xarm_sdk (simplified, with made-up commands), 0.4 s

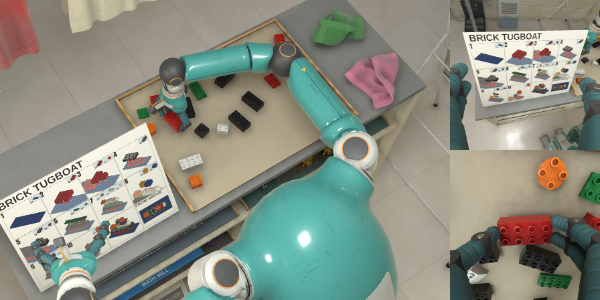R 563 -52 54, 0 1 -100, 100 -1 0, 57, tips 0 -37 145, 12 37 146, -12 37 146. L 328 426 379, 72 -37 -58, -38 -92 11, 126, tips 0 75 145, 12 -74 147, -12 -74 147. Base. Camera -225 591 1720, 32 -36 -87, -68 -73 5
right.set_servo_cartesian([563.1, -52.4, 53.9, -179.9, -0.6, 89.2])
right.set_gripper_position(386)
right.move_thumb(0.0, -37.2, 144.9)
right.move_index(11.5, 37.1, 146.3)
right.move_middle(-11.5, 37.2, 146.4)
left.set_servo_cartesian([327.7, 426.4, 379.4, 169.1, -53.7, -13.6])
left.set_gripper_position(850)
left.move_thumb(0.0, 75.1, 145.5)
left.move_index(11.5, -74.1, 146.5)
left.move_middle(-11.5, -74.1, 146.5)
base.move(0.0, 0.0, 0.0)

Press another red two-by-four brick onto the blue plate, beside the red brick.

right.set_servo_cartesian([525.6, -126.2, 75.3, -179.9, -0.9, 104.9])
right.set_gripper_position(287)
right.move_thumb(0.0, -6.6, 136.0)
right.move_index(11.5, 13.2, 141.3)
right.move_middle(-11.5, 12.4, 141.3)
left.set_servo_cartesian([327.5, 426.3, 379.4, 169.2, -53.7, -13.7])
base.move(0.0, -0.1, 0.0)
